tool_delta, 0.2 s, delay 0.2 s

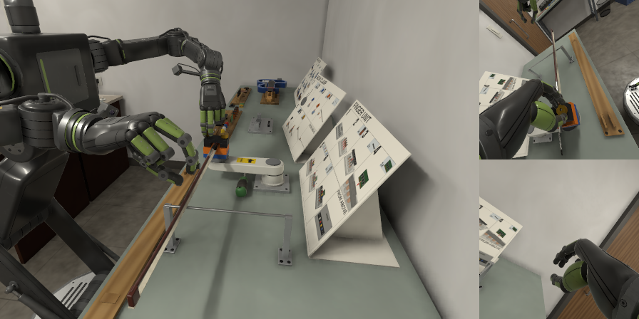R -82 200 389, 70 69 -18, 67 -72 -18, 20, tips 15 29 124, 23 64 125, 7 65 125, -10 40 66, -22 39 59. L -95 299 859, 0 100 0, -11 0 99, 16, tips 15 -32 124, 24 -62 125, 5 -63 125, -10 -43 56, -22 -42 51. Base. Camera 470, 1 42 91, 100 -1 0

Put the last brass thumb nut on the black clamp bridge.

R500500500t500500500i500499500m500500500r500500500l500500500 L499500501500500595485t500488497i499505498m500508497r500500500l501501501 B500500500
